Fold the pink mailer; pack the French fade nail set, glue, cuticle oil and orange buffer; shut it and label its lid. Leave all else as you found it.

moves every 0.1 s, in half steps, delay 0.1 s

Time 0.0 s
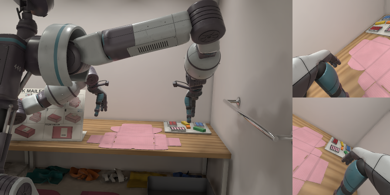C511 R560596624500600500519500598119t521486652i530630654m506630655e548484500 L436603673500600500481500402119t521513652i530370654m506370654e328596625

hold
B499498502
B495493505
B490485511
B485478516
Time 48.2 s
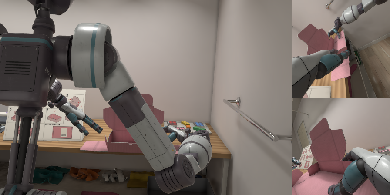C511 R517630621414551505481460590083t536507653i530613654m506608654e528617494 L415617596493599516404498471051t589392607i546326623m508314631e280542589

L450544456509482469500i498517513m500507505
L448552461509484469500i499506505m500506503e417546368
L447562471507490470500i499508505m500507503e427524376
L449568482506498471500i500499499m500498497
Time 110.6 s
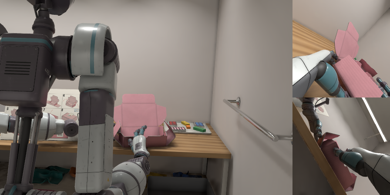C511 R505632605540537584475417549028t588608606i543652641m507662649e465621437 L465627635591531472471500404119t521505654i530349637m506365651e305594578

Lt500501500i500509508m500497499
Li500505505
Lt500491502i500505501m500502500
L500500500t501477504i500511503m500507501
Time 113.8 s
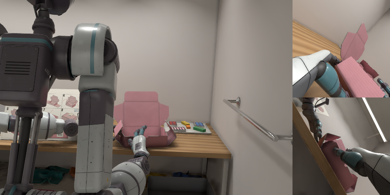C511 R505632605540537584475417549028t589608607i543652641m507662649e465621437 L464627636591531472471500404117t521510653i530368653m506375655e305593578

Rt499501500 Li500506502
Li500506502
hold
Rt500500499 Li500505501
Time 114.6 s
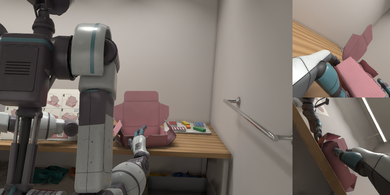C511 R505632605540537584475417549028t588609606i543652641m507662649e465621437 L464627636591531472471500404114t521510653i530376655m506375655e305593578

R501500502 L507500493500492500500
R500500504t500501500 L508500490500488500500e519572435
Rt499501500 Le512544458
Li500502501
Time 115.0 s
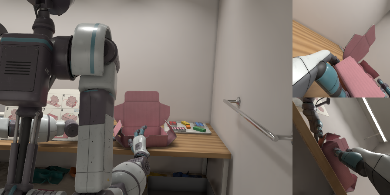C511 R505632605540538584475417549029t588608607i543652641m507662649e465621437 L465628635592531476475500403114t521510653i530376655m506375655e307601571

R500500500t501500500 L502502499
Li500502501
hold
R500500500500500500500 Li500502500
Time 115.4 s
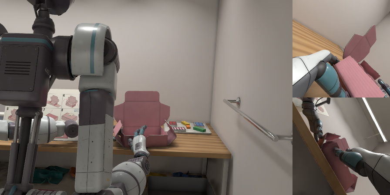C511 R505632605540537584475417549028t588608607i543652641m507662649e465621437 L466627635592531477476500403114t521510653i530375655m506375655e308603569

Rt501499500 L504500495500496500500
R499502503 L511500491500488500500e526558439
R500502504 L514502484500480500500i500501500e544584407
R499500505 L514500484500476500500e556588396
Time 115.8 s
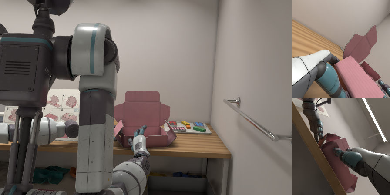C511 R505632605540537584475417549028t589608607i543652641m507662649e465621437 L466627634593531481480500402114t521510653i530375654m506375655e310608564

R499500505 L515500486500474500500e565582392
R499500505 L514500489500476500500t500499500
Li500503501
R499500503 L503502498500494500500
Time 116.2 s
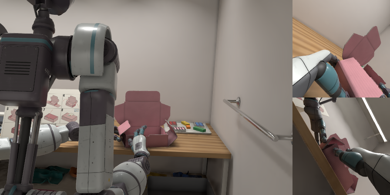C511 R505632606540537584475417549029t589608607i543652641m507662649e466621438 L469627633595531496496500400115t521509653i530374654m506375655e322624544

Lt501500500i500504501
hold
hold
hold
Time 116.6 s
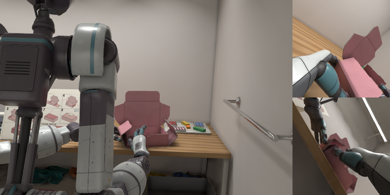C511 R505632606540537584475417549029t589608607i543652641m507662649e466621438 L469627633595531499499500400114t521509653i530374654m506375655e324625541

R501492506507494493500
R506484513514486484500
R510480517515482479500t500500499
R509476518516482476500
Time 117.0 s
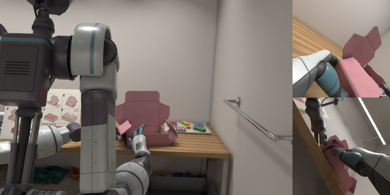C511 R505630607537531587468416543029t589608607i543652641m507662649e471622439 L469627633595531499499500400114t522510653i530375654m506375655e324626541

R507474519515482475500 Li501504502
R504472518512480474500 Lt500499501
R503474517509480473500t499501500
R503474517504482472500 Lt500499500
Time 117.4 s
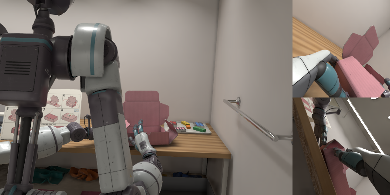C511 R506624611528515595448420529029t588608606i543652641m507662649e487621442 L469627633595531499499500400114t522509653i530375655m506375655e324626541

R502476518498482471500t499501500 Lt499500500
R499476517496482470500t500500501 Lt500501500i500503500
R497478518492482472500t501499501
R495480519491482473500t501499501 Li500502500
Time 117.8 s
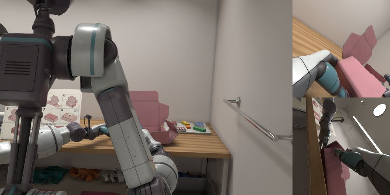C511 R506618614517510598428433519027t588609606i543652641m507662649e508615445 L469627633595531499499500400113t521509653i530376655m506375655e324626541

R494484518490486476500 Li500499499
R495488515490490480500 Li500497498
R496492509495494489500 Li500496497
Rt499500501 Lt500499500i501494496
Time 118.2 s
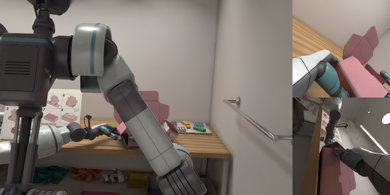C511 R505615617507515599416448514028t590608606i543651641m507662649e530603449 L469627633595531499499500400113t521510653i530378656m506375655e324626541

R499500503500502500500t499500501 Li501495496
Rt499500501
Li500501500
Li500504502
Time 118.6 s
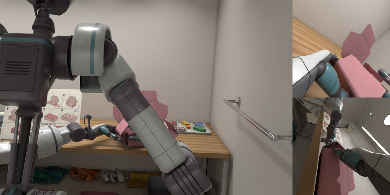C511 R505615618506515599415450513029t589608607i543652641m507662649e532602450 L469627632595531499499500400115t521509653i530371651m506375655e324626541

Ri500503498m500504498 Lt500501500i499505503
R502506499497504507500i501510494m500511493
R504512495494508513500i502514490m500515489 Li500503502
R505518492491512520500t500499500i502514488m500516487 Li500503502
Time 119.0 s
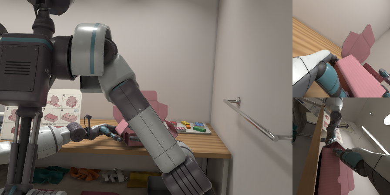C511 R505615618507516598416448514033t589608607i543656638m507667646e532602450 L469627633595531499499500400116t521510653i530372653m506375655e324626541

R504520491490514522500i502513487m500515487 Li500504502
R504522491490516525500t500499500i502514485m500514486 Lt501499500
R504522491490516525500i502514483m500512487 Li500505501
R505520492490514522500i501510487
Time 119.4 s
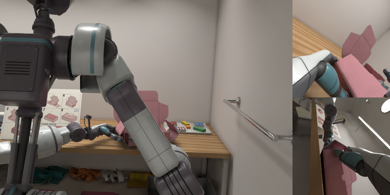C511 R506620616512525596427437526053t589607607i546674622m507687629e525605446 L469627633595531499499500400115t520510653i530373654m506375655e324626541

R504516495492510517500t499501500i500505494 Lt502499501i500504501
R503510498495506510500i500499502
hold
Rt501500500i500497504
